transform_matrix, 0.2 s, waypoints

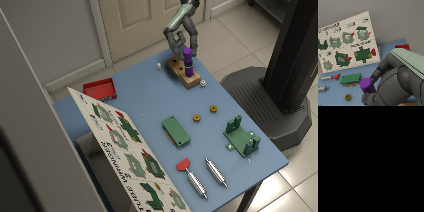R 552 144 151, -2 80 -61, 100 -4 -8, 10, tips 19 36 148, 21 76 149, 8 54 76, -13 51 67. Base. Camera 900 868 1036, -17 -53 -83, -93 37 -4
matrix: 0.089 0.996 -0.017 0.552 0.604 -0.041 0.796 0.144 0.792 -0.081 -0.605 0.151; gripper: 0.010; thumb: 0.019 0.036 0.148; index: 0.021 0.076 0.149; middle: 0.008 0.054 0.076; ring: -0.013 0.051 0.067
base: 0.000 0.000 0.000

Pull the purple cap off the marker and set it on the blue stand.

matrix: 0.085 0.996 -0.008 0.556 0.603 -0.045 0.796 0.144 0.793 -0.072 -0.605 0.157; gripper: 0.000; thumb: 0.025 0.075 0.132; index: 0.028 0.041 0.134; ring: -0.013 0.052 0.067
